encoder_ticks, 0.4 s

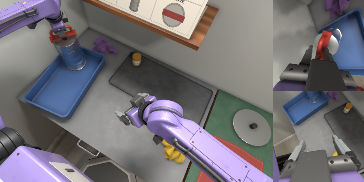R joints 127 40 74 124 -53 -52 21, 394 35 266, 17 59 -79, 96 -28 0, 94. L joints 146 67 39 93 -63 -106 20, 529 517 252, 19 39 -90, -46 -77 -43, 40. Torso joints 688. Base. Camera 219 -79 798, 40 22 -89, 55 -84 4
3490,2501,2893,3463,1450,1459,2283,94,3712,2811,2491,3104,1337,836,2281,40,688,0,0,2048

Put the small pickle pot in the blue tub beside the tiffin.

3490,2501,2893,3463,1450,1459,2283,94,3744,2791,2491,3107,1385,799,2309,40,688,0,0,2048
